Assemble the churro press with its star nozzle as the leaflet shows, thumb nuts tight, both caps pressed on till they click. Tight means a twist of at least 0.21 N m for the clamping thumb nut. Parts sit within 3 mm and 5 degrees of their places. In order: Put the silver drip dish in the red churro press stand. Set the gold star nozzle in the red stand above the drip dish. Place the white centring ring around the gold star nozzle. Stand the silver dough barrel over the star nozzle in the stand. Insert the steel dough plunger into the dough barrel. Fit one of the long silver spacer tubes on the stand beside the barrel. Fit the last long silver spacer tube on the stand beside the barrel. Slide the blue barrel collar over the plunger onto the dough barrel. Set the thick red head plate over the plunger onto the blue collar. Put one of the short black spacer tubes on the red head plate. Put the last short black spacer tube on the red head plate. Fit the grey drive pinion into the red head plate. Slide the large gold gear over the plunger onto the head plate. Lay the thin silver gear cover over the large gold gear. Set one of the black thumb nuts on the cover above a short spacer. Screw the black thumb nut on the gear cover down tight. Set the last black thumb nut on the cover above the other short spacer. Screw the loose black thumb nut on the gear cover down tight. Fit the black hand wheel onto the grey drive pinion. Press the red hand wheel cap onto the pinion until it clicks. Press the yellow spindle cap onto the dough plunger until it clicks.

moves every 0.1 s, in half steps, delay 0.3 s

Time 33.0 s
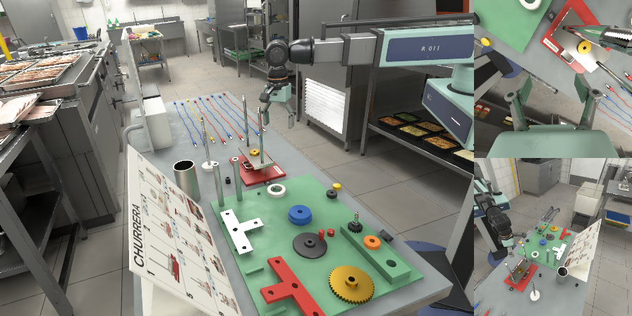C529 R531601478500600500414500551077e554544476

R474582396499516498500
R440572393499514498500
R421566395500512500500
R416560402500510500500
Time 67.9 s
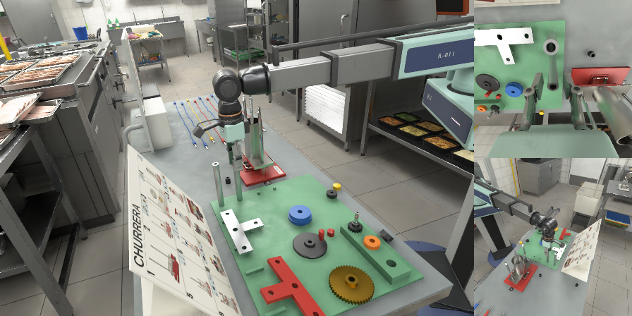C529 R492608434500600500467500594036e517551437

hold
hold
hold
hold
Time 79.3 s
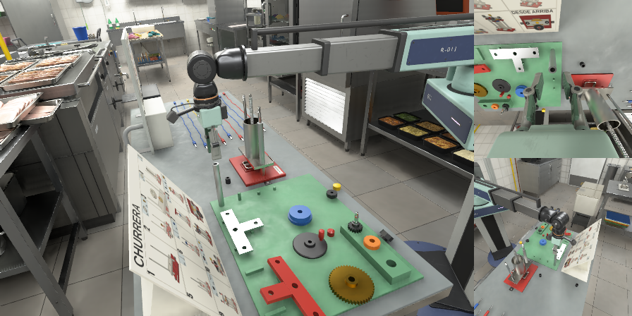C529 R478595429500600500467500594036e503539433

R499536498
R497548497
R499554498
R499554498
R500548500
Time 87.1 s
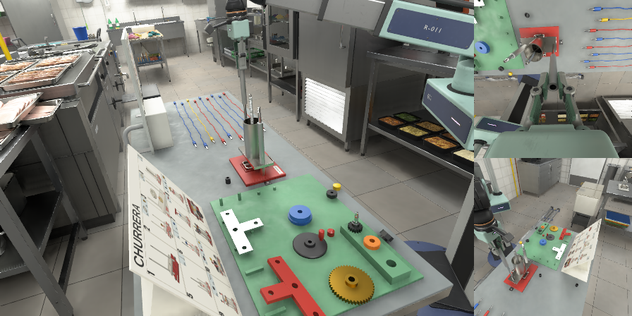C529 R501553499500600499468501595017e525503494

R502582499
R500588500
R500588500
R500590500
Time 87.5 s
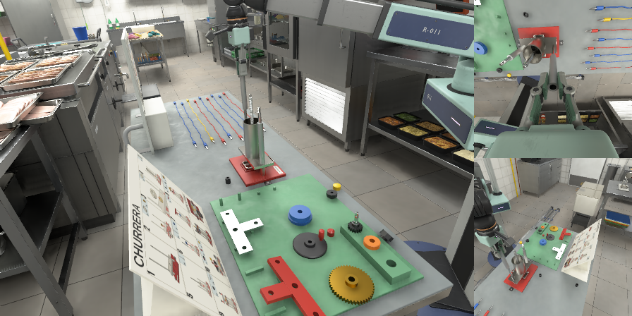C529 R501559499500600499468501595017e525508494

R500590500
R500588500
R500586500
R500580500
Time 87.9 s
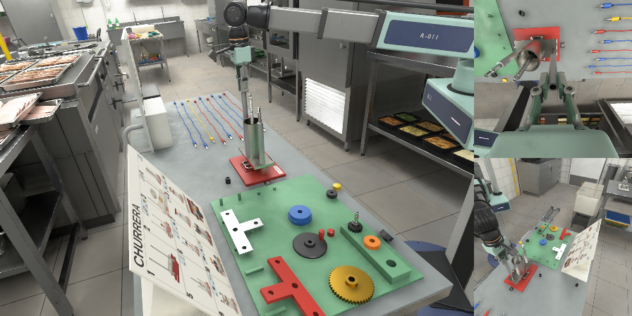C529 R501574499500600499468501595017e525521494

R500564500
R500548500
R500534500
R500526500
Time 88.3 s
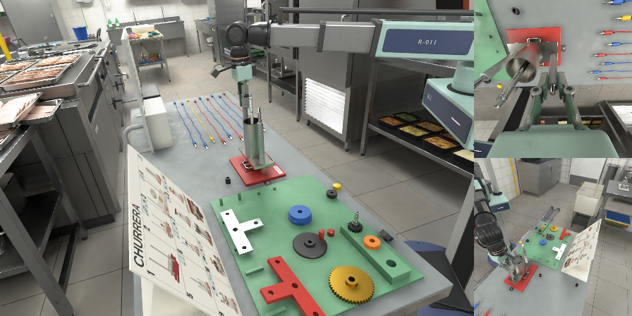C529 R501588499500600499468501595017e526533494

R500518500
hold
hold
hold
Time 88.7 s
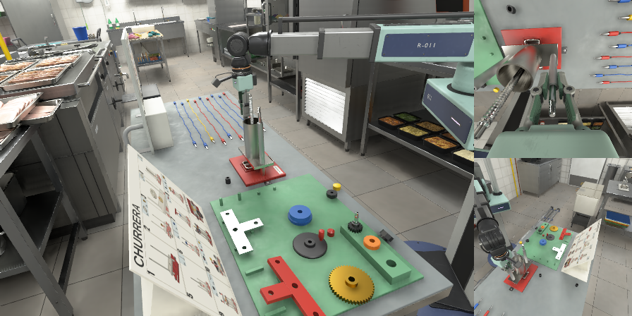C529 R501595499500600499468501595017e526539494

R500500500500500500511
hold
hold
hold
hold
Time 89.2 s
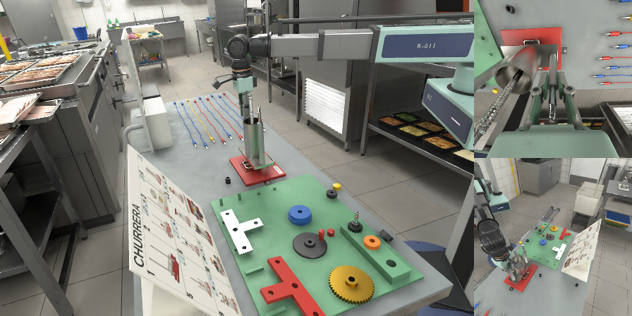C529 R501596499500600499468501595017e526540494

hold
R500488500
R500472500
R500440500
R500412500
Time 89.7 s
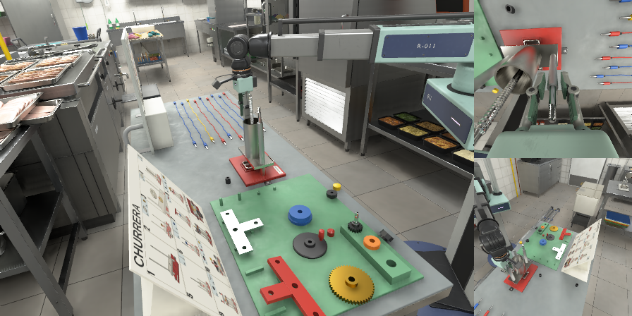C529 R501596499500600499468501595028e526540494

R502386499
R505372496500500500540
R516374482500500500540
R531390467500500500540
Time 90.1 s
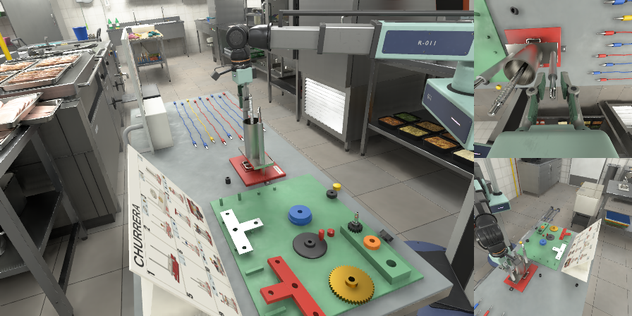C529 R501586499500600499468501595028e526533494

R551434443500500500540
R568480427500500500537
R578528414
R583558409
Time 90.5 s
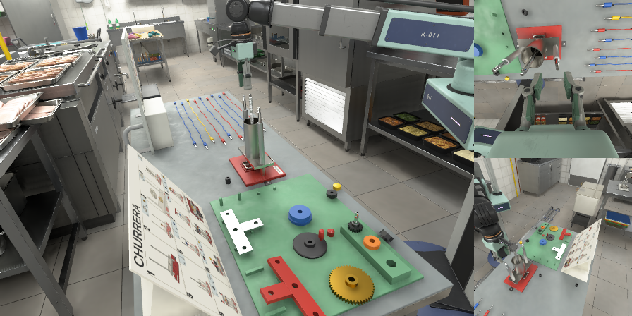C529 R504567496500600499468500595050e527516492

R580574408
R579580407499498498500
R572580405
R568582401
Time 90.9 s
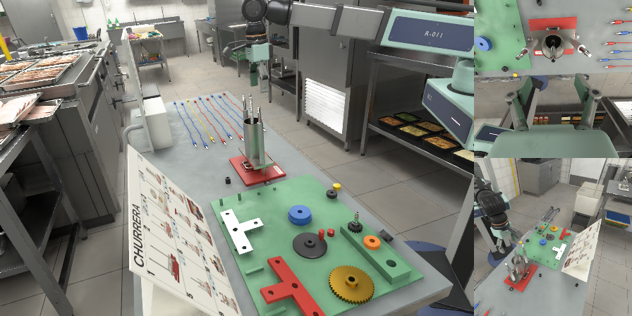C529 R516570483500600500468500595076e539517481

R558584398
R552586394
R542586390
R534584387
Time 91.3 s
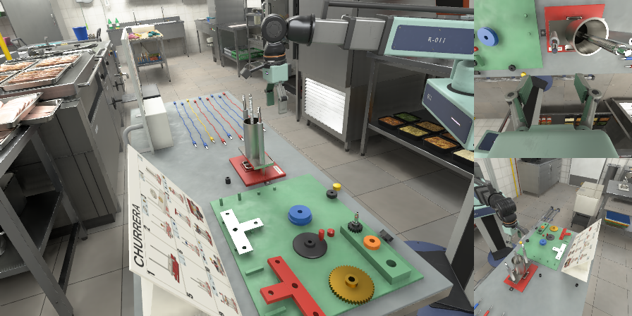C529 R527583467501600500468500595076e551528468

R524584385
R517584384501498502500
R509582380
R502582379
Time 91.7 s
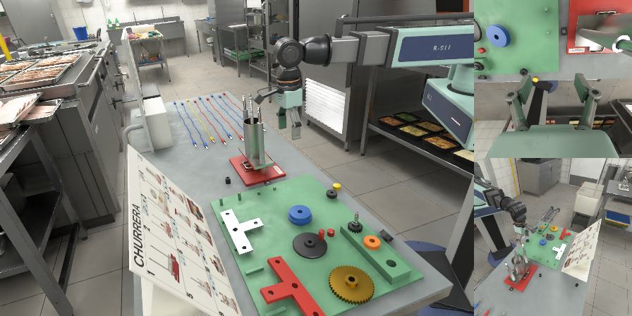C529 R534597450501600500468500595076e558540454

R497580379
R496580382
R496576386
R496570397
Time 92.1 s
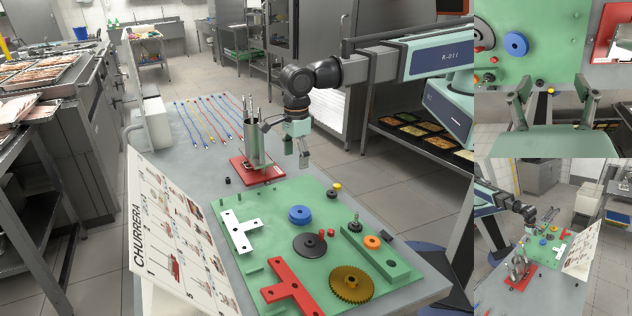C529 R535610431500600501467499594076e560551438

R497554418
R497538443
R500520470
R500510485
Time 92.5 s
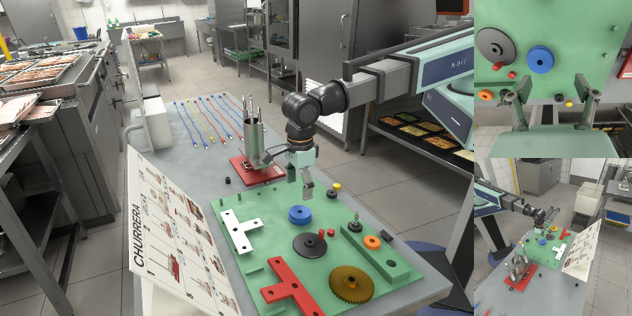C529 R534623413500600501467499594076e558561422

hold
hold
R500500500
hold
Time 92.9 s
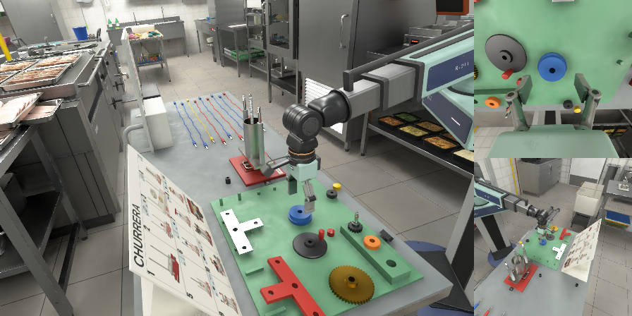C529 R534626408500600501467499594076e557565416

hold
R500508500
R498520501
R497534499
R497546499
R499544498
R500538500
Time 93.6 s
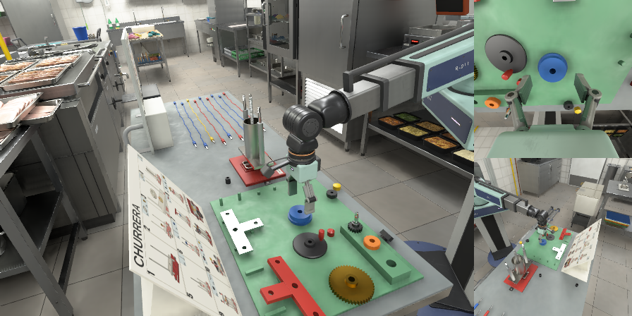C529 R534627407500600500467500594076e557566416

R500524500
hold
hold
R500500500499500498460
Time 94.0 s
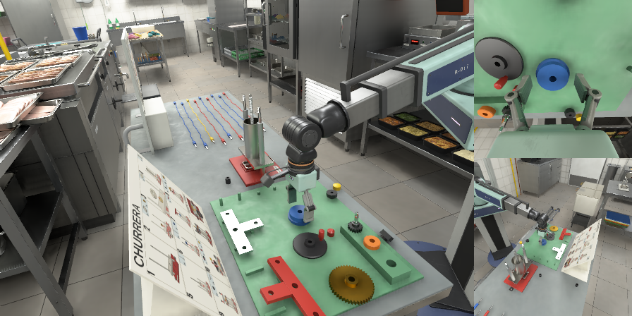C529 R534634407500600500467500594076e557572416

R500500500499500498460
R500500500500500500460
R500500500500500500460
R500500500500500500460
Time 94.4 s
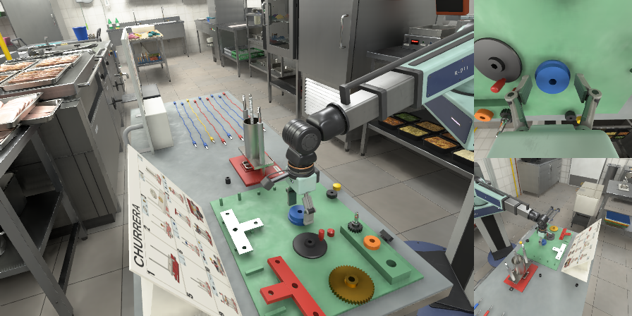C529 R534636407500600500467500594076e557573416

R500500500498500501490
R500500500500500500490
R500500500500500500490
hold
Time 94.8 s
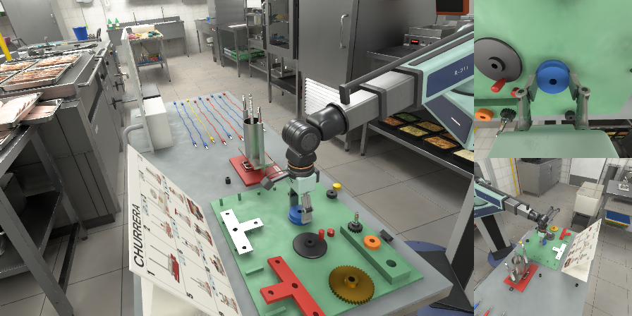C529 R534635407500600500467500594054e556573416

hold
hold
hold
R500488500
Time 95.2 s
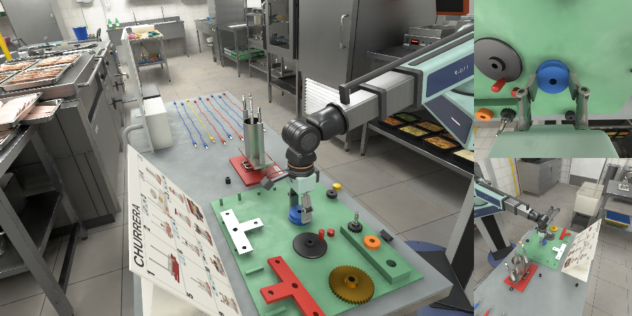C529 R534635407500600500467500594053e556573416

R500470500
R500436500
R500404500
R500378500
R500362500
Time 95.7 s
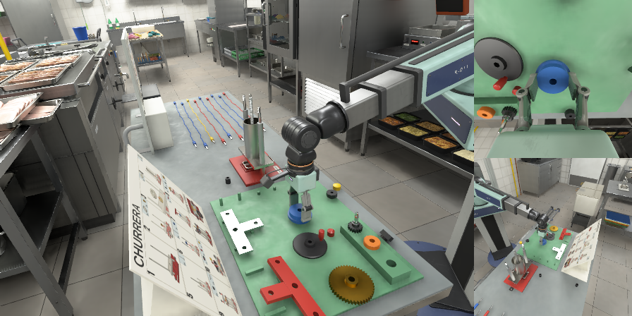C529 R534633407500600500467500594053e557572416

R499354503
R499350507
R493354523
R487358541500498500500
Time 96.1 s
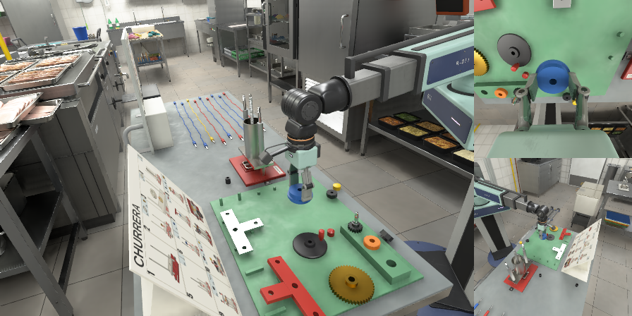C529 R534614407500600500467500594053e557558416

R476372565500490500500
R468388586500480500500
R460410609500474500500
R455430622500472500500
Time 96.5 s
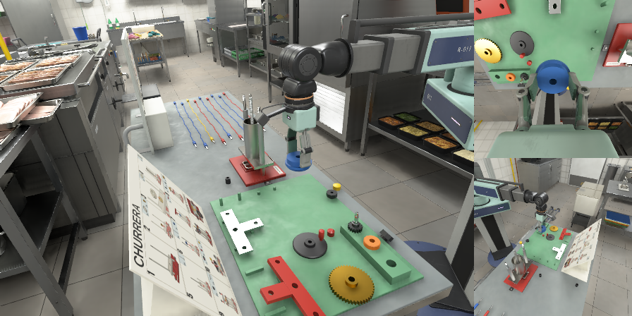C529 R533591411500600500466500594053e556538419

R453442632500472500500
R452450634502474499500
R451452637503474501500
R450454635503474501500
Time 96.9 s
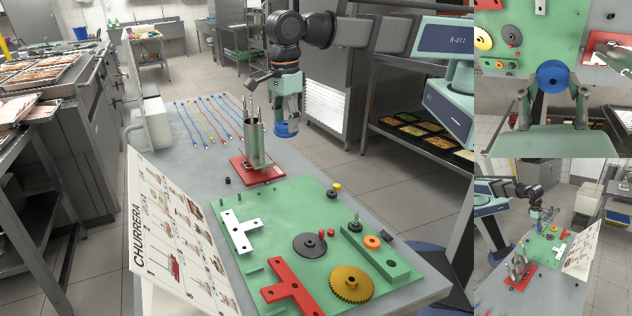C529 R527576428500600499454501589053e551525432

R450454635501474502500
R450454635500474500500
R451454637500474500500
R452456634502474499500
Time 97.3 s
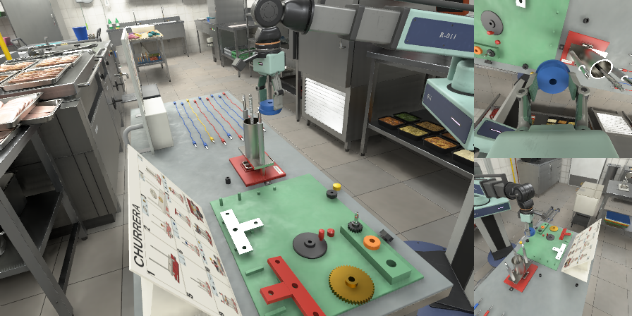C529 R519569449500600499441501581053e544518449

R456466624503476501500
R462480604503480501500
R474502570501486502500
R486516539
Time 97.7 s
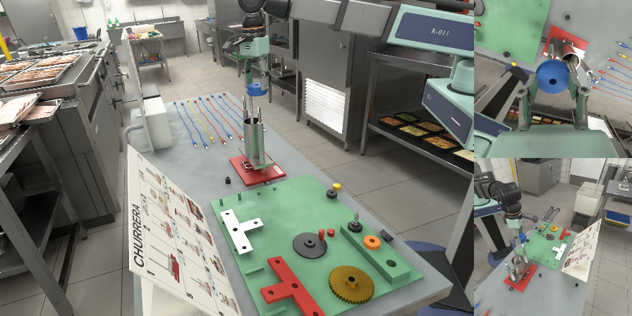C529 R511561471500600499430501572053e536511468

R496520515
hold
hold
hold
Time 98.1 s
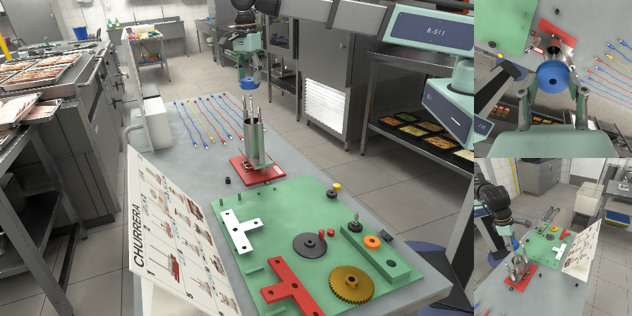C529 R507561482500600499425500566053e531510479

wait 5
R500506500502500499500
R500514500
R500522500501500497500
R499528498
R500530500
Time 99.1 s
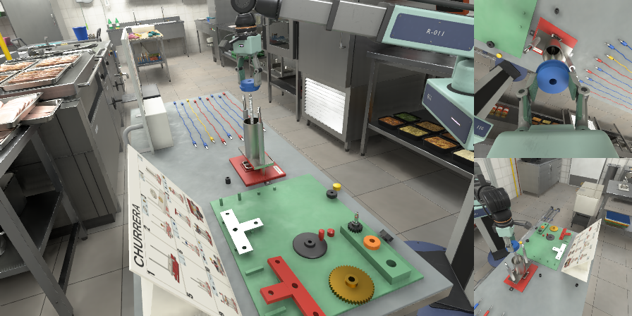C529 R507563483500600500425500566053e531512480

R500534500
R500542500
R500550500
R500556500
